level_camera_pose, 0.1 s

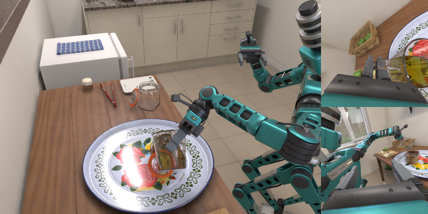R 424 518 1152, -13 7 -99, -99 5 13, 94. L 26 569 631, -63 52 -58, -2 73 68, 13. Camera 821, -1 55 83, 100 1 0
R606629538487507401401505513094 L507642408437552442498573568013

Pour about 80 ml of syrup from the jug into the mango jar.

L506644405436556447496566575000
